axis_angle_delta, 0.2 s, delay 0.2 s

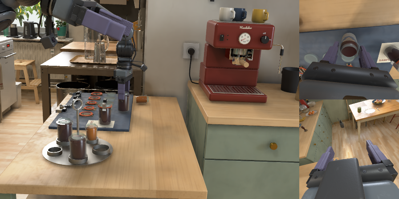R 526 -292 1249, 93 -9 -36, -10 -100 1, 94. L 490 519 892, 0 0 -100, -26 -97 0, 57. Base. Camera 568 -961 1302, 3 96 -28, 100 -1 4

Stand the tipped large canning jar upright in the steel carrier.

right position: 0.0 0.1 0.0
left position: 1.8 -4.9 2.6; rotation: 0.01 -0.03 1.00 0.8; gripper: 5.2
base: 0.0 0.0 0.0
